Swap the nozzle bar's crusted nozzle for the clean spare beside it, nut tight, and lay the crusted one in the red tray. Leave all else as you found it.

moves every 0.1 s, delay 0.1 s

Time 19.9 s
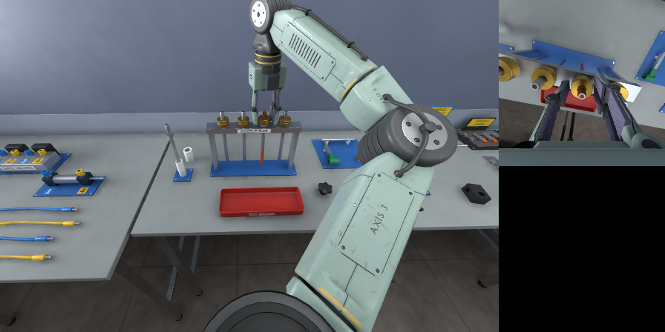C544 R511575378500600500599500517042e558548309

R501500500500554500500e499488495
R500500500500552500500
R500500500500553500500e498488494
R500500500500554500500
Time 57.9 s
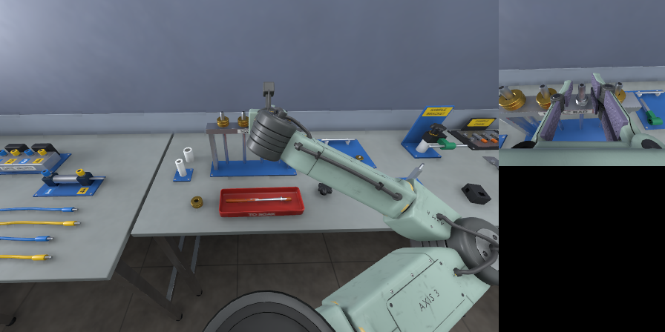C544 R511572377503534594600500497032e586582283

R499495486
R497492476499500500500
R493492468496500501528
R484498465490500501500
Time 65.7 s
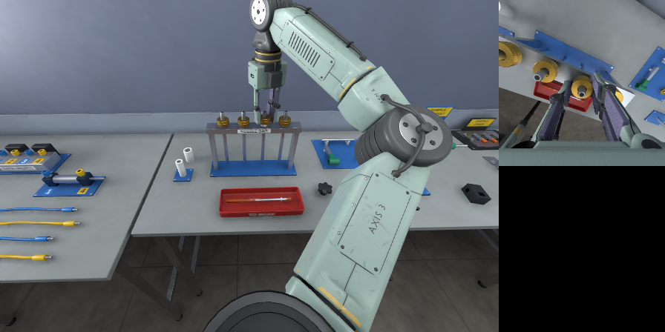C544 R511575379500600500590500543033e558549310

hold
R500502499500523500500
R500502499500545500500e501493496
R500502499499555500500
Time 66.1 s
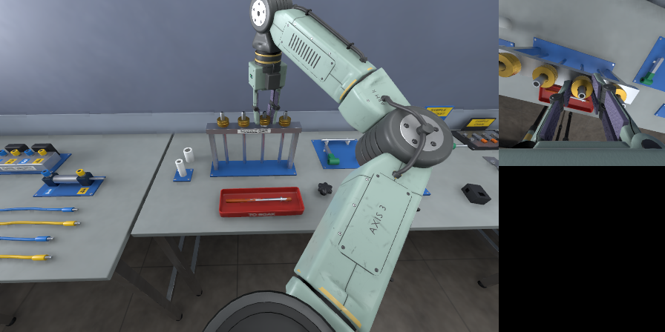C544 R511575379500600501598500522033e558549310

R500502499499555500500e500489494
R500502499499557500500
R500502499499557500500e499488493
R500502499499556500500
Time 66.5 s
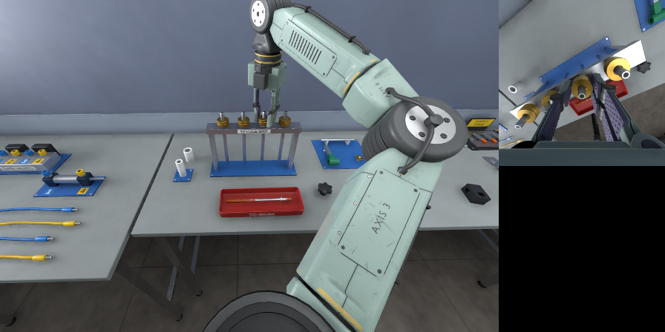C544 R511575379500600500583500444033e558544308

R500502499500556500500e499488493
R500502499500557500500
R500502499500556500500
R500502499500557500500
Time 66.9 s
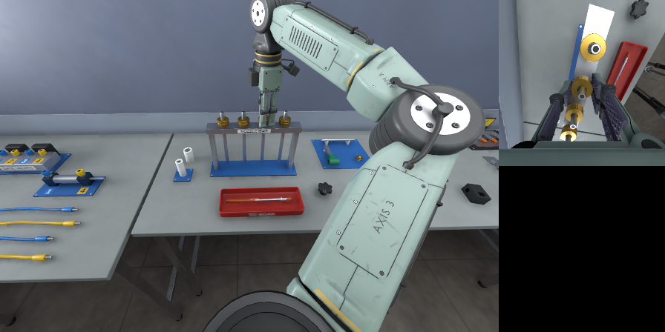C544 R511575379500600500516500401033e557539306

R500502499500557501500
R500502500500555501500e502503501
R500502500500557500500
R499502500500556500500e501502500
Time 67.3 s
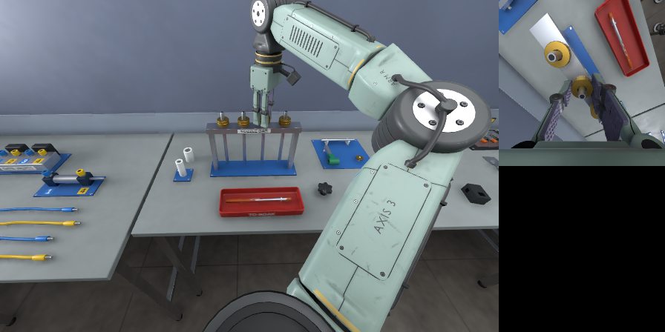C544 R511575379500600500439500421033e557538305

R500502500500557500500
R500502500500557500500e500500500
R500502500500557500500e501504502
R500502500500555500500
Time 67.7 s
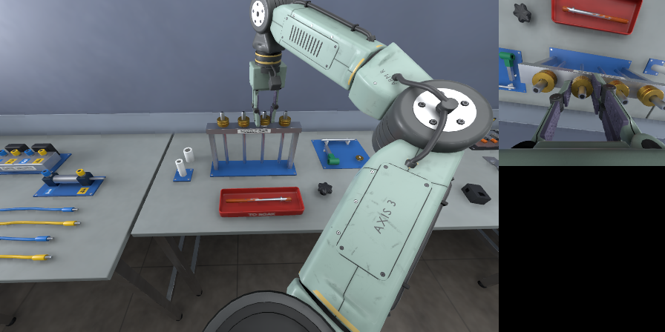C544 R511575379500600500400500493033e557538305

R500502500500555500500e501502501
R500502500500556500500
R500502500500557500500e501501500
R500502500500556500500
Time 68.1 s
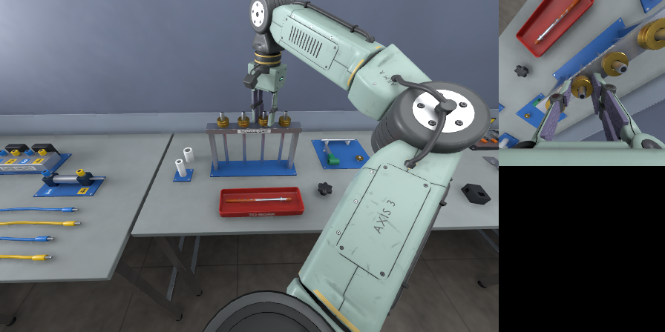C544 R511575379500600500426500568033e557538305

R500502500500556500500e500500499
R500502500500557500500e501504501
R501502500500556500500
R501502500500556500500
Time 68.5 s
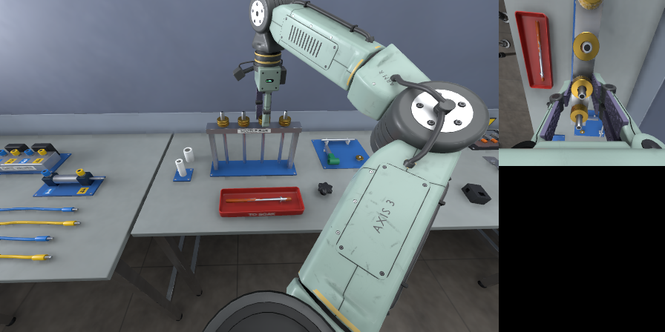C544 R511575379500600500500500600033e557538305

R501502500500552500500e497488494
R501502500500533500500
R501502500500513500500
hold
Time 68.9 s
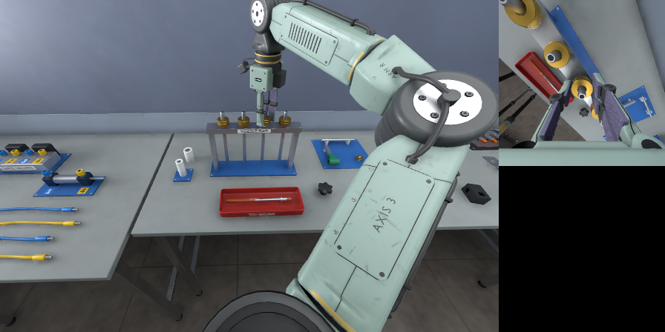C544 R511575379500600500556500583033e556535303

hold
R501502500500502500510
R501502500500500500509
R500501500500481500500
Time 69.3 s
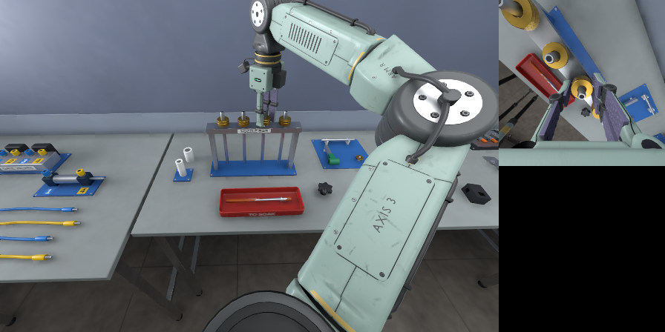C544 R511576379500600500557500582037e556534303

R500499499500459500500
R500500500500449500500e504511505
R500500500500447500500
R499500500500446500500
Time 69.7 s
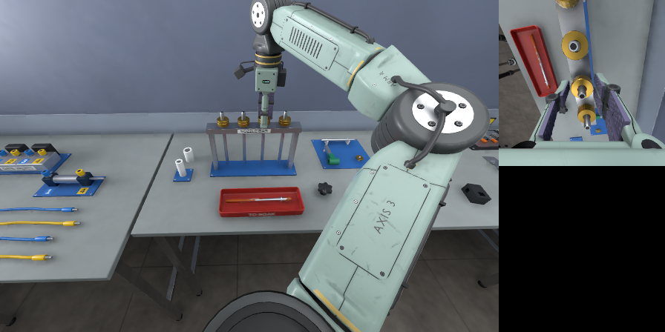C544 R511576379500600500502500600042e557539305

R500500500500447500500e502512505
R500500500500447500500
R500500500500447500500e501509504
R500500501500446500500
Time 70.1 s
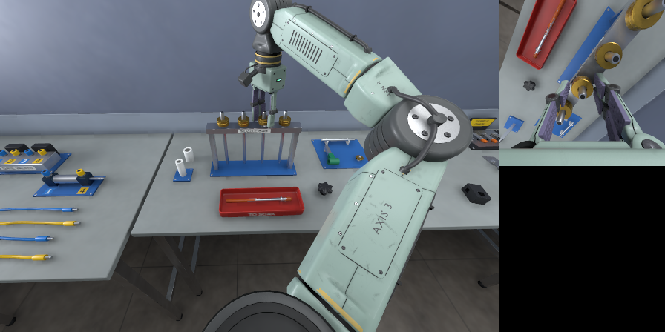C544 R511576379500600500431500572042e558544307

R500500500500447500500
R500500500500446500500e500509505
R500500500500446499500e499499500
R500499500500447500500e499495498
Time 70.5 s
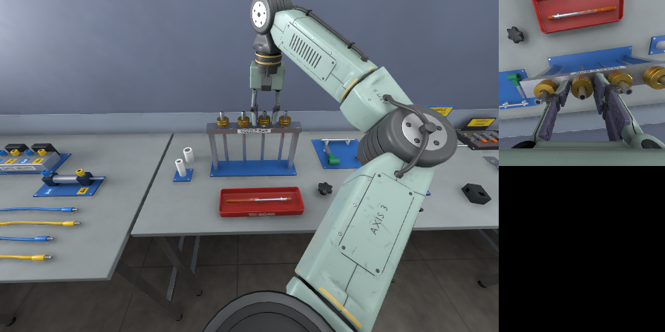C544 R511576379500600500400500501042e559548309

R500500500500447500500
R500500500500447500500e500504502
R500501500500447500500e500496498
R500499500500447500500
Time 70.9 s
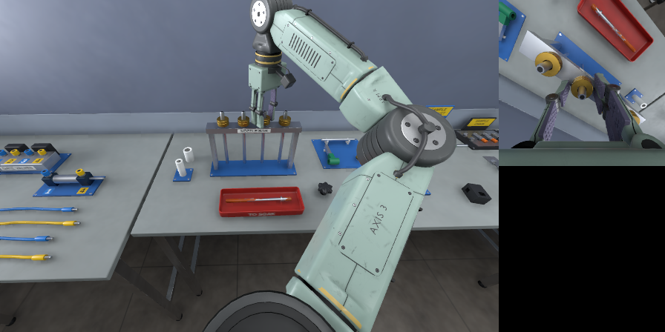C544 R511575379500600500429500429042e558548309

R500499500500448500500e500504502
R500501501500447500500e500497499
R500500500500447500500e500495498
R500499499500447500500
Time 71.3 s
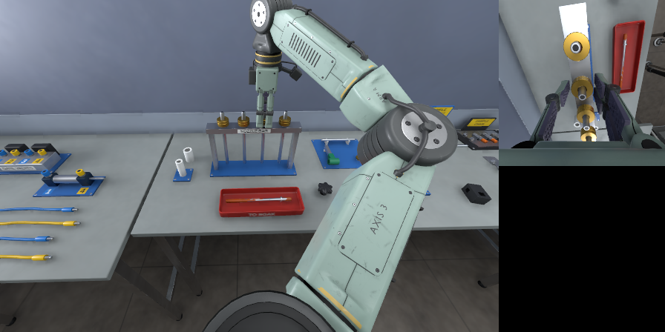C544 R511575379500600500500500400042e558548309

R500500500500447500500e500501500
R500501500500447500500e500496497
R500499500500450500460
R500500500500467500460e500503502
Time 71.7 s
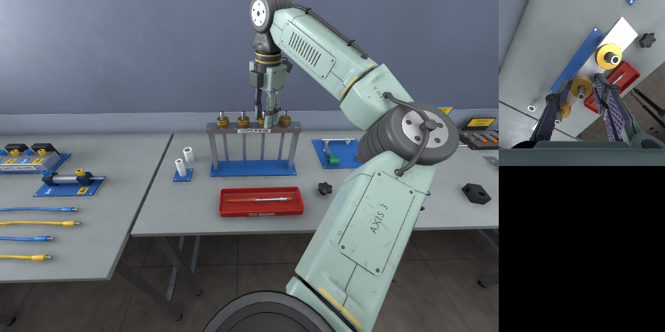C544 R511575379500600500571500429042e558547309

R500501500500489500460
R500499500500518500464
R500499499500542500500e500492496
R500499499500553500500
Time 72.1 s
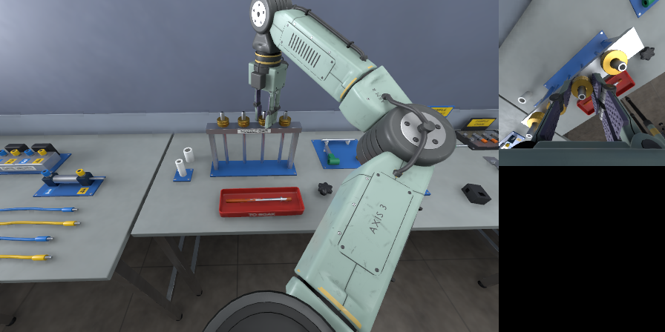C544 R511575379500600500571500429033e558548310

R500499499500554500500e499489495
R500499499500554500500
R500499499500554500500e498487494
R500499499500554500500
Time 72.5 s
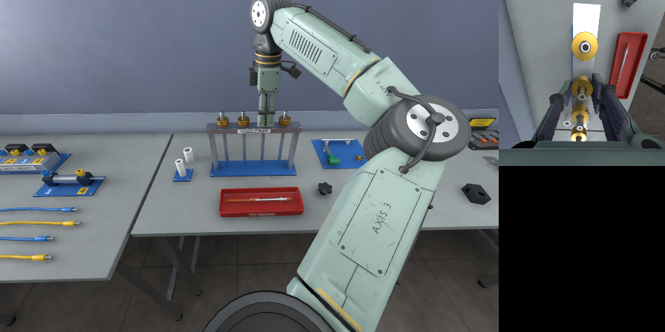C544 R511575379500600500499500400033e558544307

R500499499500555500500e497486494
R500499500500555500500
R500499500500554500500e499497499
R500499500500555500500
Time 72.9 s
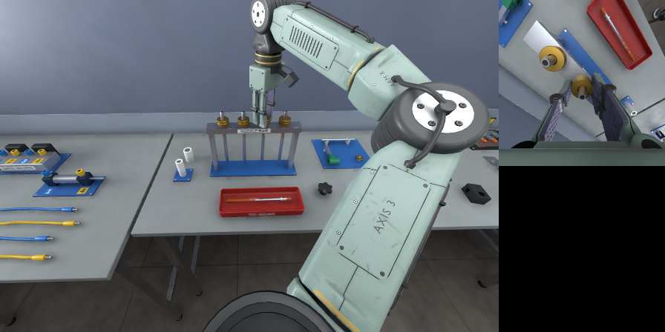C544 R511575379500600500427500432033e557538305

R500499500500554500500e499499500
R500499500500554500500
R500499500500555500500e499498500
R500499500500555500500e501502501
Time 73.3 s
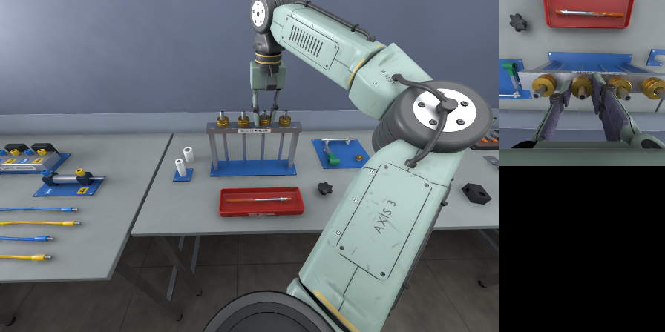C544 R511575379500600500400500506033e557538304

R500499500500554500500
R500499500500555500500e500502501
R500499500500555500500
R500499500500554500500e500501501
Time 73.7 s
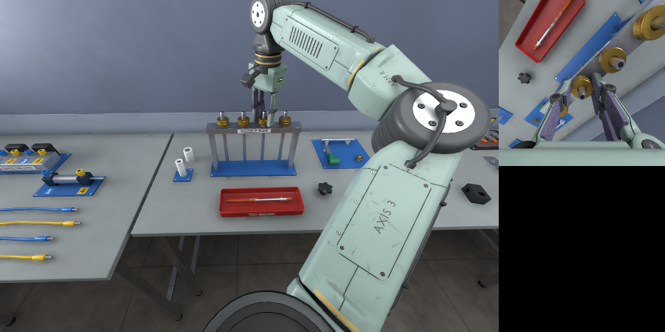C544 R511576379500600500435500576033e557538305

R500499500500554500500
R500499500500554500500
R500499500500555500500e499498499
R501499500500554500500e500502501
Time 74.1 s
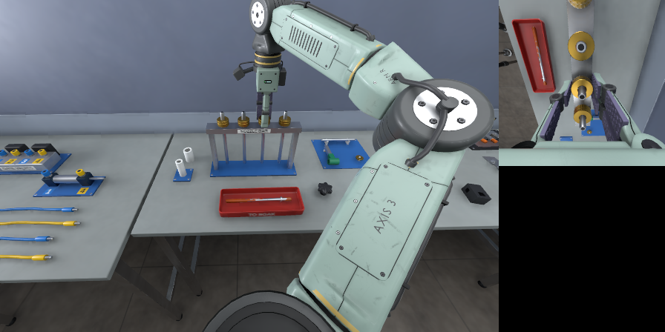C544 R511576379500600500509500600033e557537304

R501499500500551500500
R501499500500533500500
R501499500500513500500
hold
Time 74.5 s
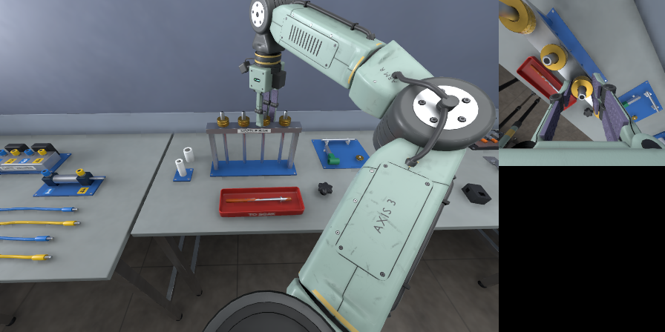C544 R511576379500600500563500578033e557537304

hold
R500499500500501500510
R501499500500499500509
R501499500500480500500
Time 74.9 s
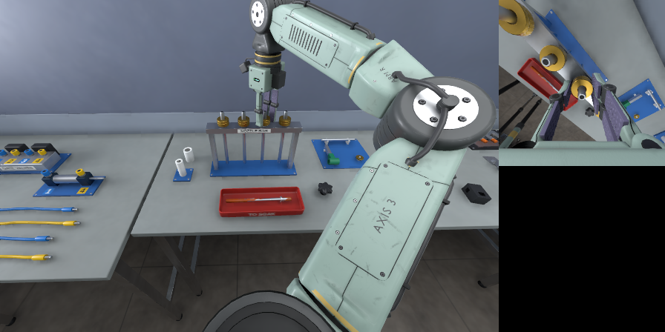C544 R511575379500600500564500577035e557536304

R500500500500458500500e503509504
R499501500500448500500
R499501499500445500500e502512507
R500501500500445500500
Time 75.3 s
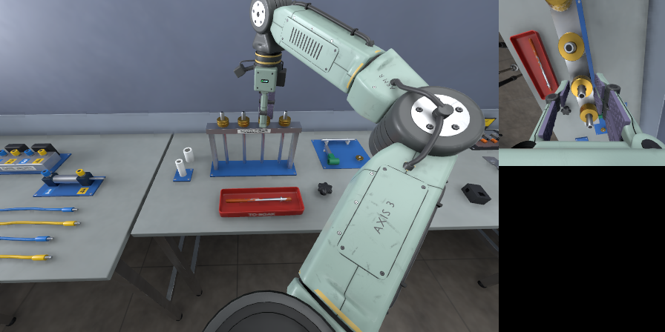C544 R511575379500600500510500600042e558540306

R500500500500445500500e501511506
R500500500500445500500
R500500500500446499500e500509505
R500500500500446499500
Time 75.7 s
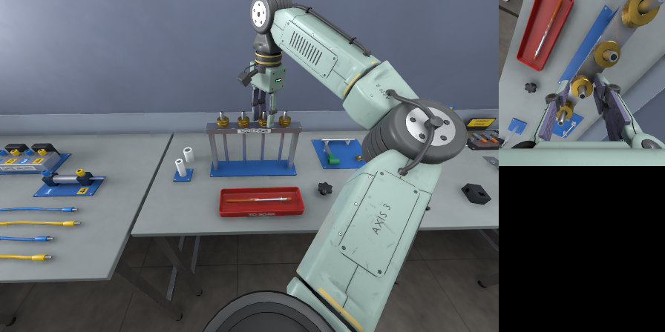C544 R511575379500600500434500575042e559545308

R500500500500446500500e500508504
R500501500500446500500e500499499
R500500500500446500500e499496499
R500499500500445500500
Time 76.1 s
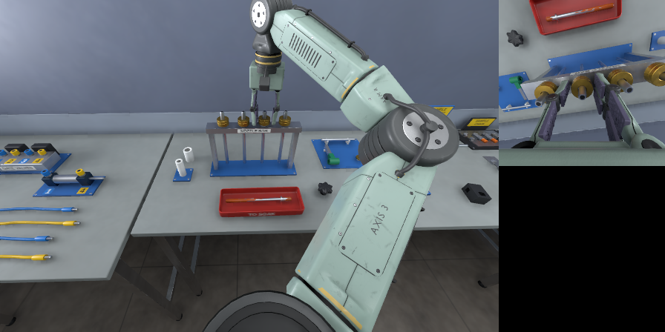C544 R511575379500600500400500505042e559547309

R500500500500446500500e500501501
R500501501500446500500e500495498
R500499500500446500500
R500500500500446500500e500500500
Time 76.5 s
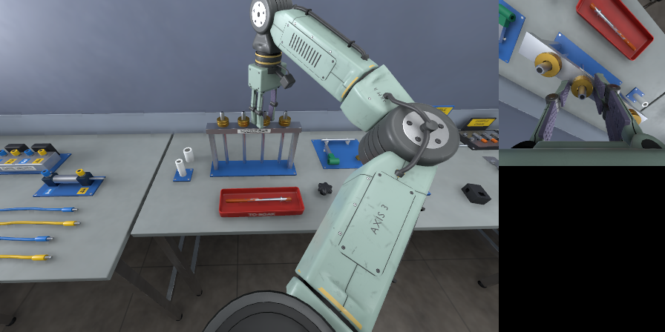C544 R511576379500600500428500431042e559547309

R500501500500446500500e500496498
R500499499500446500500
R500500500500446500500e500504502
R500501501500445500500e500496497
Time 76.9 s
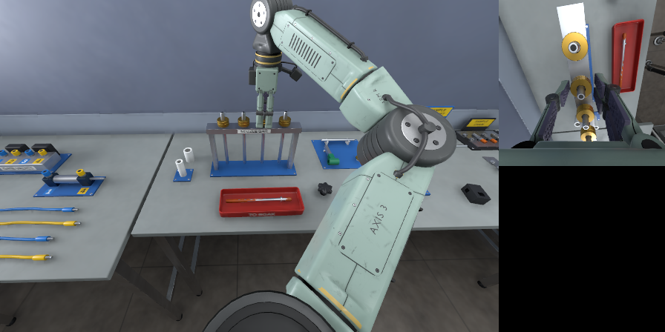C544 R511576379500600500500500400042e559548310

R500499500500446500500
R500499500501445500500e500504502
R500501500500449500460e501497497
R500500500500466500460e500492496
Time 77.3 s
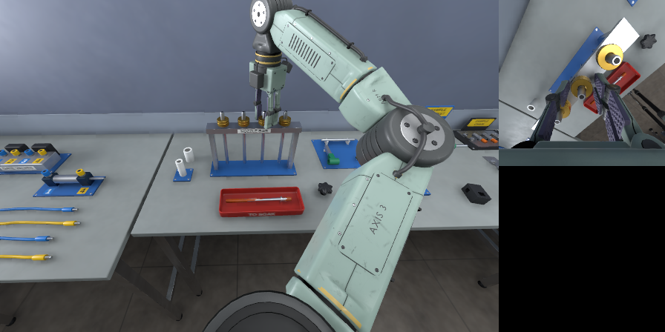C544 R511576379500600500572500431042e558548310

R500499500500489500460
R500500500500518500461
R500501499500542500500e500492496
R500501499500553500500
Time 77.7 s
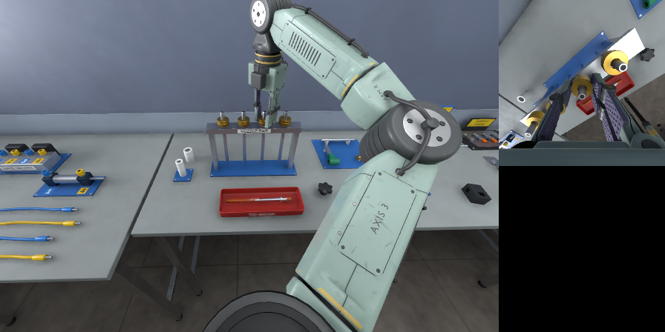C544 R511575379500600500572500431033e558546309

R500501499500555500500e499487493
R500501499500554500500
R500501499500554500500e498487494
R500501499500554500500
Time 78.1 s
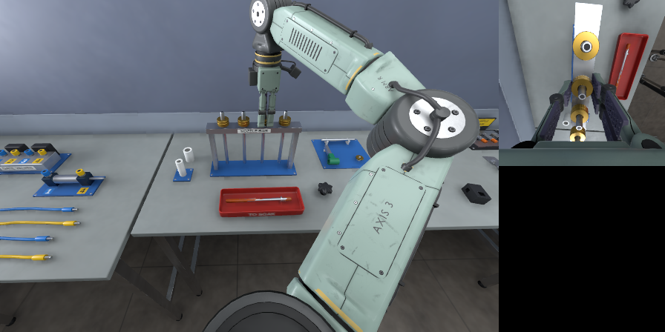C544 R511575379500600500500500400033e558541306

R500501499500554500500
R500501499500555500500e500498499
R500501499500555500500
R500501499500554500500e501502501
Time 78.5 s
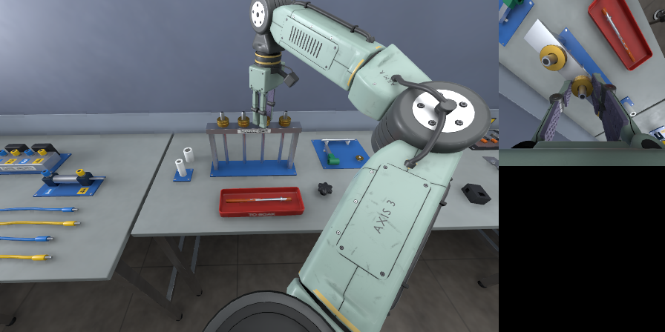C544 R511576379500600500428500430033e557538305

R500501499500555500500
R500501499500555500500e501503501
R500501499500555500500
R500501500500554500500e500501500
